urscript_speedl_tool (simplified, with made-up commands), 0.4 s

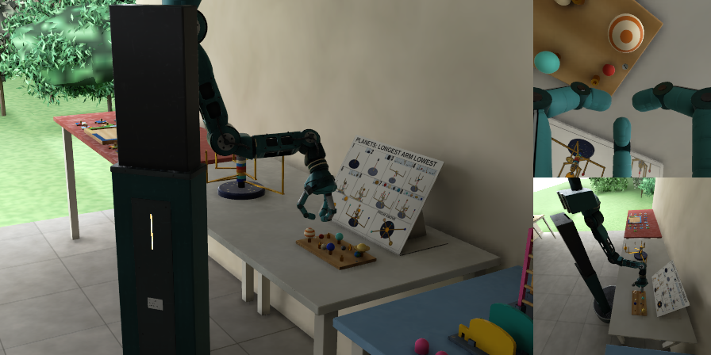R 165 706 1969, -1 100 0, -54 -1 84, 24, tips 0 -21 137, 17 10 136, -18 10 136. Base. Camera 769, 0 28 96, 100 0 0

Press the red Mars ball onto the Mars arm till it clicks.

speedl(in_tool([0.022, -0.050, 0.034, -0.02, 0.00, 0.20]), a=5)
rq_move(212)
set_thumb([0.000, 0.000, 0.000])
set_index([0.000, 0.000, 0.000])
set_middle([0.000, 0.000, 0.000])
set_base([0.000, 0.000, 0.000])
